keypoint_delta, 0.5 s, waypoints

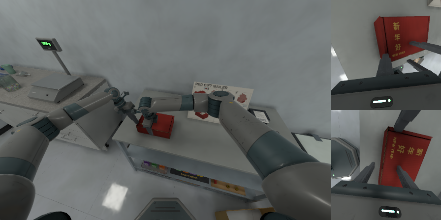R -84 632 453, 4 98 18, 23 -18 96, 83. L -207 628 502, 42 90 -10, 88 -43 -21, 0. Base. Head 0 45. Camera 718, 0 71 70, 100 0 0

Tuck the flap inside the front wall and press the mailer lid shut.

R500488503501499504498503491 L501506499498500501498500501 B500500500 E501500
